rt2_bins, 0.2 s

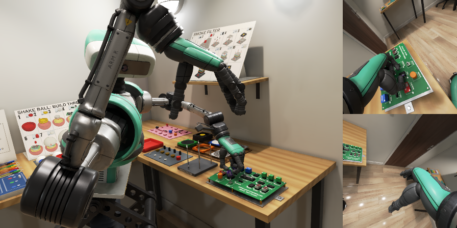R 299 -434 384, 0 -1 -100, 100 0 0, 96, tips 15 -12 123, 21 106 124, 4 106 125, -13 107 122, -28 104 102. L 455 -17 42, -10 -11 -99, -58 82 -3, 9, tips 17 -30 106, 18 -64 107, 6 -43 73, -10 -40 65, -22 -39 59. Base. Camera 216 -901 486, 4 98 -21, 99 -6 -9

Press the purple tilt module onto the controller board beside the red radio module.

0 128 128 128 128 128 128 0 128 128 128 128 128 128 128 128 128 128 128 128 128 128 128 128 129 128 128 128 128 245 128 127 129 128 130 129 128 128 129 128 128 129 128 128 128 128 128 128
